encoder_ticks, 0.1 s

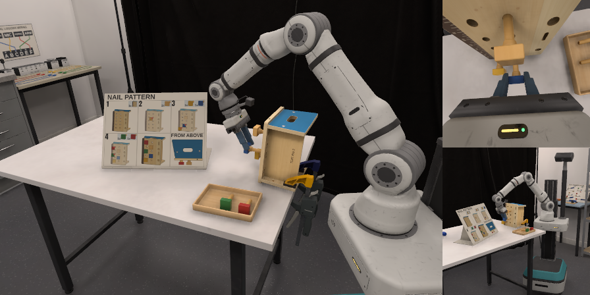R joints 45 36 91 -8 79 168, 383 -365 103, -41 21 -89, 49 87 -2, 32. Torso joints 385. Base. Camera 492 645 570, -1 -91 -43, -100 3 -4
2559,2458,3087,1956,2945,3961,32,385,0,0,2048

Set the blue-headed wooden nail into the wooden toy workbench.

2562,2450,3103,1959,2935,3959,22,385,0,0,2048
